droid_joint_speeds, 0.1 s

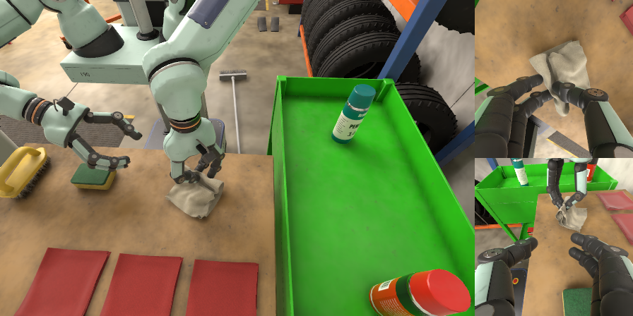R joints 41 88 77 116 110 -51 -91, 520 110 897, 2 82 -57, 99 -8 -8, 60, tips 0 -42 177, 15 41 178, -15 41 178. L joints 42 43 47 109 134 -66 16, 569 299 857, 4 -2 -100, 73 -68 5, 4, tips 0 8 174, 15 -29 178, -15 -10 175. Torso joints 492. Camera 872 433 1345, -60 -6 -80, -8 100 -2

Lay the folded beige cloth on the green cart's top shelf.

[0.00, 0.00, 0.01, 0.00, 0.01, 0.00, 0.00, 0.61, 0.000, 0.000, 0.000, 0.000, 0.000, 0.000, 0.000, 0.000, 0.000, 0.08, -0.09, 0.19, -0.07, 0.14, 0.00, -0.49, 1.00, 0.000, 0.000, 0.000, 0.000, 0.000, 0.000, 0.000, 0.000, 0.000, -0.004]
